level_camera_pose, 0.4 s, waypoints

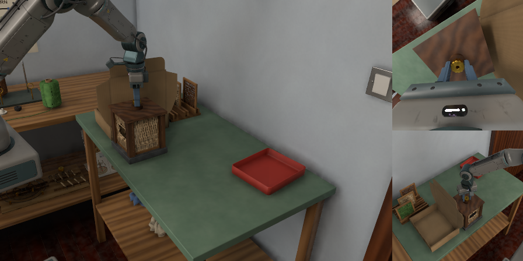R -207 508 1211, 0 100 1, -21 -1 98, 32. Base. Camera 720, 1 46 89, 100 -3 0
R448627553500600501479499598032 B500500500

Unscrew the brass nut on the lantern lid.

R448627552500600501484499599042
